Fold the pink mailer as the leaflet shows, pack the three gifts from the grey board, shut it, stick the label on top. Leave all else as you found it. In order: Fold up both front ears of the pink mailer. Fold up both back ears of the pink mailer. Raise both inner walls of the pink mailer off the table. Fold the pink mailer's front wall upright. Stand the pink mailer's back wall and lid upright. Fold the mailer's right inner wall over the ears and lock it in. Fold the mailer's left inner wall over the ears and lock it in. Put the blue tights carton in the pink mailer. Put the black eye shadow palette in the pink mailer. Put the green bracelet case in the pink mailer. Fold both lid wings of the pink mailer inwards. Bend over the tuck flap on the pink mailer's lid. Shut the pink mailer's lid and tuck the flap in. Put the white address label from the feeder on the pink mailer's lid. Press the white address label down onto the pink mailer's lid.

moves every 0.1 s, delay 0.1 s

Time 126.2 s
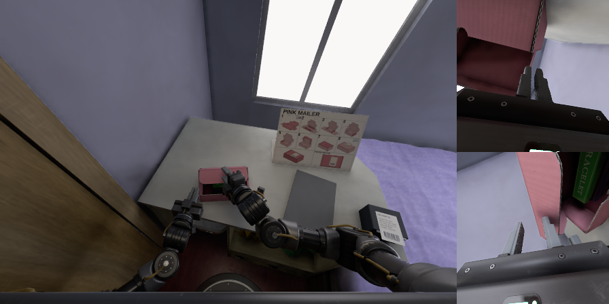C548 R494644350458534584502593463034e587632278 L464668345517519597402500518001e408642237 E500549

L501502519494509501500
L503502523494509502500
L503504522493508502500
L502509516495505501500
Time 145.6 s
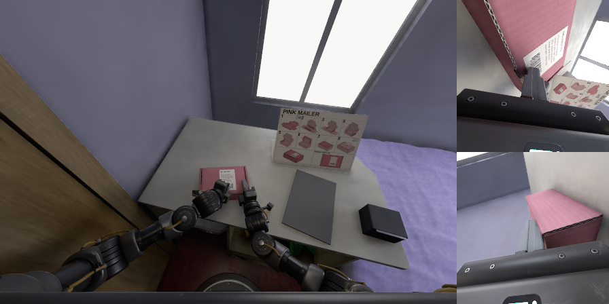C548 R517675359485518597501598482000e571644251 L498675350533569565532427561000e414636274 E500549

R501492498 L494484502
R503475494e518498497 L488465505
R507461488e523498493 L476457511e491499496
R510459482499500500540 L465466514500500500540e490500492
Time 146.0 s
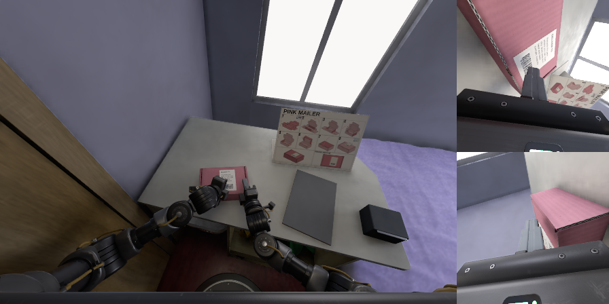C549 R518669357485520597501598480000e574644249 L495667350533569564532428562000e412635273 E500549

R511466479500500500540 L456478517500500500540
R510472481500500500540 L452485520500500500540
R508481486500500500538 L456491519499500500540
R507487490 L462494517499500500536
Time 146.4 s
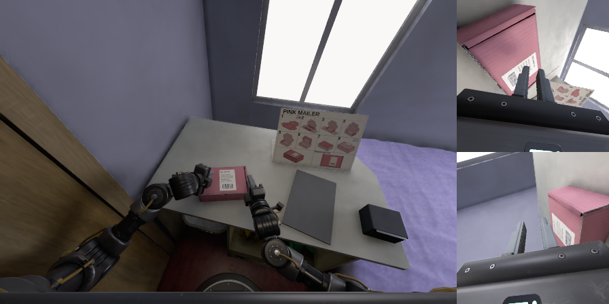C548 R522656350485521597502598479033e581643245 L478658357533569564532428562022e407635271 E500549

R504493494 L472495513
L480496508
R500500499 L489497504
hold
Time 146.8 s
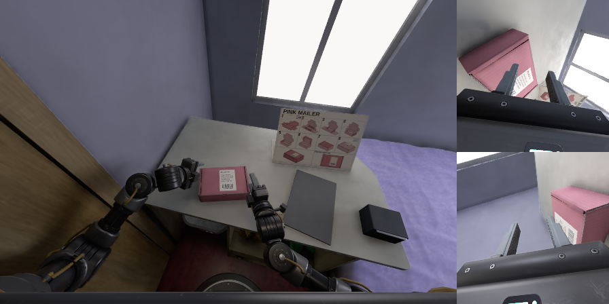C548 R523653348485521597501598479050e583643243 L468656362533570564532428562050e401632273 E500549

hold
hold
hold
hold
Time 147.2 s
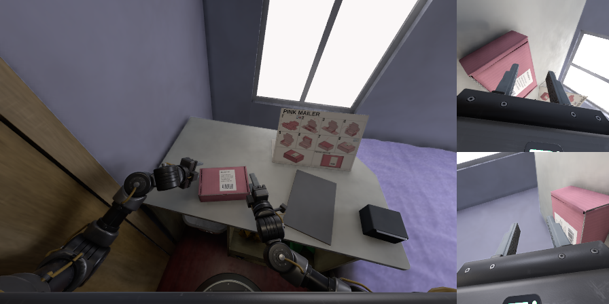C548 R523653347485521597501598479050e583643242 L467656362533570564532428562050e401632273 E500549

hold
hold
hold
hold
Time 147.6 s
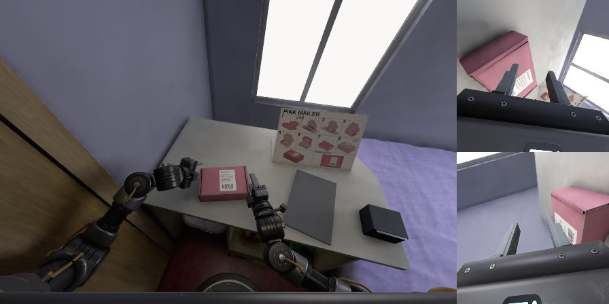C548 R523653347485521597501598479050e583643242 L467656362533570564532428562050e401632273 E500549

hold
hold
hold
hold
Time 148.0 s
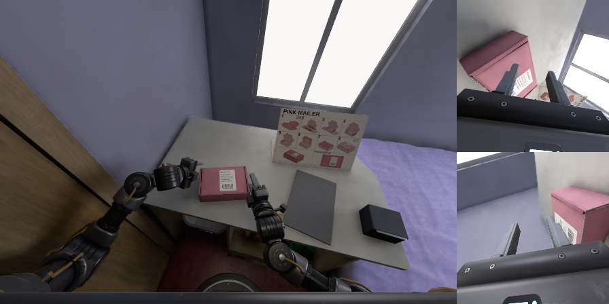C548 R523653347485521597501598479050e583643243 L467656362533570564532428562050e401632273 E500549

done
